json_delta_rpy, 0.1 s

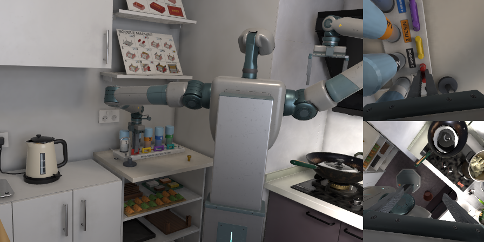R 176 -329 569, 0 0 -100, -13 -99 0, 128. L 456 659 60, 0 -1 -100, -63 -78 0, 12. Base. Camera -1409 -33 651, 96 21 -19, 23 -97 6

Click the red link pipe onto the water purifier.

{"right": {"position": {"x": -0.3, "y": -1.1, "z": -0.2}}, "left": {"position": {"x": -0.1, "y": -0.4, "z": -5.1}, "grip": 0.00}}
